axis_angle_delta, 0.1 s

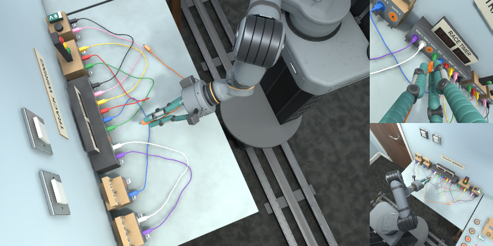R 571 58 125, 88 -11 -47, 47 -5 88, 14. Base. Camera 575 348 1078, -10 -25 -96, -93 37 0

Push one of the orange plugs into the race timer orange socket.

position: 5.0 -1.3 -1.6; rotation: 0.08 -0.03 1.00 6.0; gripper: 0.0
